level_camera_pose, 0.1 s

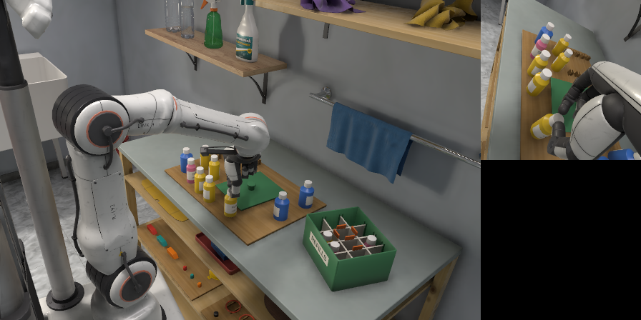R 2 684 1010, 0 100 0, -13 0 99, 5, tips 24 46 155, 26 83 157, 9 62 97, -14 57 87, -30 57 78. Base. Camera 787, 2 50 87, 100 -4 0
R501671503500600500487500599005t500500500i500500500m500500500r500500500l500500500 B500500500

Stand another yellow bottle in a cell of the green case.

R507664500500600500487500599000t501509496i501492496m500500496r499501496l500501497
